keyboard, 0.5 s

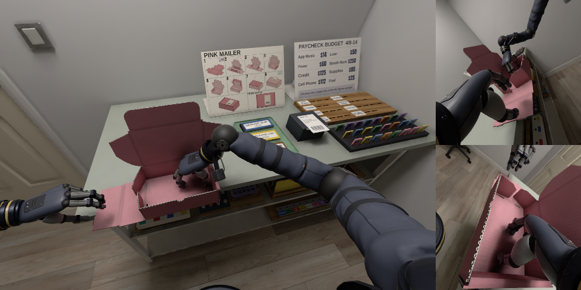R -84 513 336, 1 100 1, -100 1 -1, 52, tips 15 13 124, 23 79 125, 7 81 125, -10 40 66, -21 39 60. L -347 474 222, 50 83 25, -75 56 -36, 52, tips 15 -13 125, 23 -80 125, 6 -80 125, -10 -40 66, -22 -39 59. Base. Head -12 45. Camera 1331, 0 70 71, 100 0 0

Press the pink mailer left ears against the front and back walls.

R> z4 index 1 1 1 L> d29 f17 w55 k4 q4 j8
